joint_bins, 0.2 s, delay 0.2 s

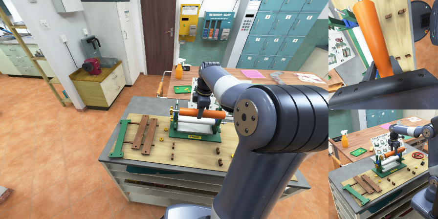R joints -7 24 73 0 82 -84, 508 54 231, 0 0 -100, -100 -1 0, 39. Torso joints 488. Base. Camera 24 165 662, 75 10 -66, 14 -99 0

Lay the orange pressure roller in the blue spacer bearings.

129 146 102 128 136 127 69 128 128 128 128
